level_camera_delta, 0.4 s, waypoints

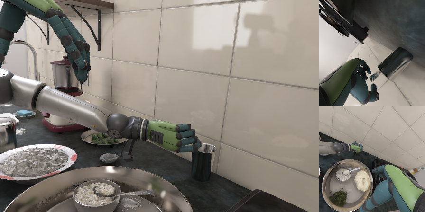R -176 46 364, 0 100 0, 93 0 36, 96, tips 15 -12 123, 21 106 124, 4 106 125, -13 107 122, -28 104 102. L 120 237 656, 87 -8 48, -49 -15 86, 18, tips 17 -24 107, 17 -70 108, 6 -43 74, -10 -40 66, -22 -39 59. Camera 374, 2 23 97, 100 -7 0

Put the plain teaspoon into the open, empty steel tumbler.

L494481497500500500501t500500501i500500500m500500499r500500500l500500500
